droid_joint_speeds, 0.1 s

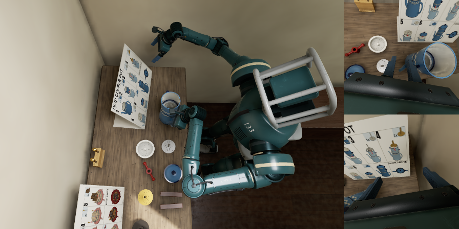R joints 22 58 5 101 -121 86 5, 510 -471 247, 57 2 -82, 3 -100 0, 110. L joints 87 12 -89 114 -126 87 83, 424 -58 234, 52 -18 -83, -33 -94 0, 30. Torso joints 440. Base. Camera 487 318 1250, -7 -37 -93, -100 3 6

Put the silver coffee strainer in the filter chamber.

[0.00, 0.00, 0.00, 0.00, 0.00, 0.00, 0.00, 0.00, -0.27, 0.62, -0.23, 0.31, -0.19, -0.45, -0.45, 0.73, 0.000, 0.000, 0.000, 0.00]
